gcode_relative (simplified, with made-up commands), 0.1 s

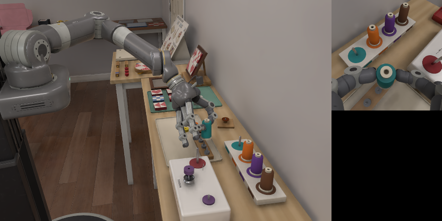R 602 -202 975, 40 -61 -68, -83 -55 0, 28, tips 0 -28 157, 30 105 172, 0 23 160, -30 104 172. Base. Camera 240 -997 1485, 23 86 -46, 96 -28 -4

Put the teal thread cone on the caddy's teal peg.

G91 G1 X22.2 Y-3.2 Z6.5 A-0.2 B0.1 C0.6 S12.7
M100 (index) 0.0 -1.4 0.4
M100 (ring) 0.0 -3.4 1.6
